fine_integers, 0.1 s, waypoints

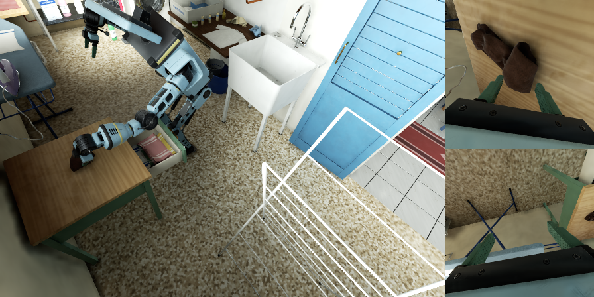R 406 -316 962, 41 0 -91, 0 100 0, 110. L 744 288 775, 30 -42 -85, 4 90 -43, 67. Base. Camera 640 1185 1806, -43 -40 -81, -77 63 10
40637,-31558,96181,-1,27151,47,11000,74415,28786,77489,-406,27610,-6392,6716,0,0,0

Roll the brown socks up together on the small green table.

40660,-31550,96157,1,27151,45,11000,74391,28673,75347,-429,27595,-6418,6716,1,85,-1
